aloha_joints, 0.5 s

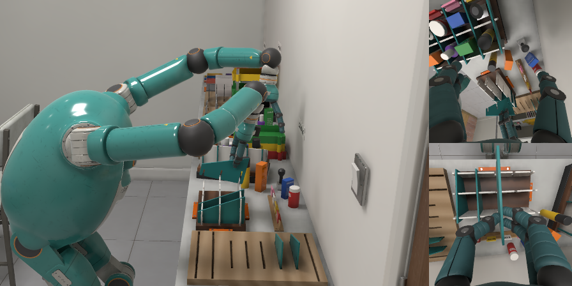R joints 122 53 -69 86 114 -100 -26, 500 -76 156, -20 11 -97, -1 99 11, 0, tips 0 -7 144, 12 9 146, -12 8 146. L joints 138 57 -95 64 -56 95 6, 599 166 202, -8 -16 -98, 86 -51 1, 126, tips 0 75 145, 12 -74 147, -12 -74 146. Torso joints 371. Base. Camera 437 -1617 754, 0 94 -33, 100 1 2
[2.400, 0.994, -1.659, 1.117, -0.978, 1.652, 0.099, 1.00, 0.000, 0.075, 0.145, 0.012, -0.074, 0.147, -0.012, -0.074, 0.146, 2.124, 0.921, -1.205, 1.506, 1.992, -1.752, -0.456, 0.00, 0.000, -0.007, 0.144, 0.012, 0.009, 0.146, -0.012, 0.008, 0.146, 0.371, 0.000, 0.000, 0.000]

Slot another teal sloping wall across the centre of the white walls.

[2.400, 0.993, -1.659, 1.116, -0.978, 1.652, 0.098, 1.00, 0.000, 0.075, 0.145, 0.012, -0.074, 0.146, -0.012, -0.074, 0.147, 2.102, 0.921, -1.208, 1.520, 1.976, -1.734, -0.457, 0.00, 0.000, 0.014, 0.132, 0.012, -0.007, 0.138, -0.012, -0.012, 0.136, 0.371, 0.000, 0.000, 0.000]
